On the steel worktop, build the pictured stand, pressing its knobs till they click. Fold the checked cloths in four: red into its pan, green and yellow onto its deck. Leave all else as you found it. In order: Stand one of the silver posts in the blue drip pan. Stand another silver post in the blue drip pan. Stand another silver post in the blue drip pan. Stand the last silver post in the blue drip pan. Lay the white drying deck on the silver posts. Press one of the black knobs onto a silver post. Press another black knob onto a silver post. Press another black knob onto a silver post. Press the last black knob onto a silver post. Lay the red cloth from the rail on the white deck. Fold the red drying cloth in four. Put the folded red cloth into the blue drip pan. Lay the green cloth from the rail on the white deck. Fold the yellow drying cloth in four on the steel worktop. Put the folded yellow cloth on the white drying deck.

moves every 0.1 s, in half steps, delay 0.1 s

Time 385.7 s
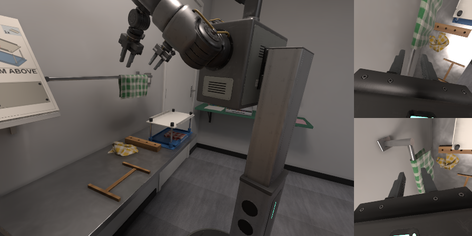C516 R462500531441580512574559466037e560437545 L435499477461586533579550464037e444422399

hold
R495506502503500504500 L496506503
R495512502506500510500 L496510505
R494520499509502518500 L492518507
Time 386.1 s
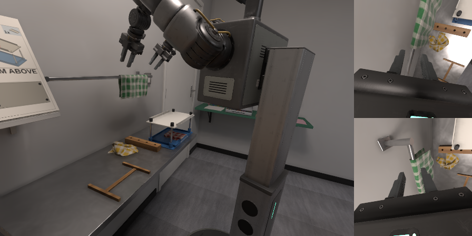C516 R462500531441580512573560467037e560437545 L435499477461586533579550464037e444422399

R494526499512502526500 L493522510497500501500
R491532500516502532500 L490528511
R489534499518502533500 L489530513497498501500
R489534499516502532500 L487530514
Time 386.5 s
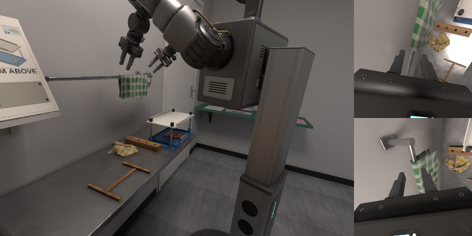C516 R460505531429568519562573471037e561442549 L433503479460586532579550463037e442425402

R490528497515502529500 L489528510497498501500
R494522499513502524500 L492520507
R496514498509502518500e493522505 L496514505
hold
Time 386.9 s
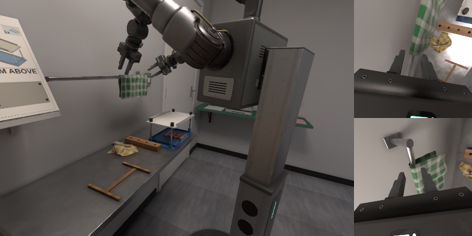C516 R458511531418551526546586479037e559451552 L431509481460586530579550463037e441428406

L500502500
R501500498
hold
hold
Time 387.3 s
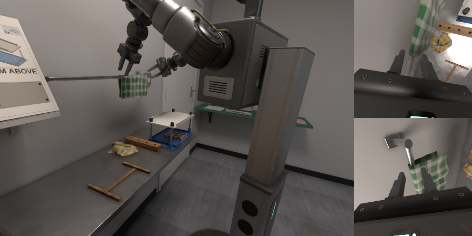C516 R458512530416547528543588480037e559452552 L431509481460586530579550464037e441428407

R497502501 L499502502
R494502504 L499506502
R487506505 L496512505
R481510507 L493516505
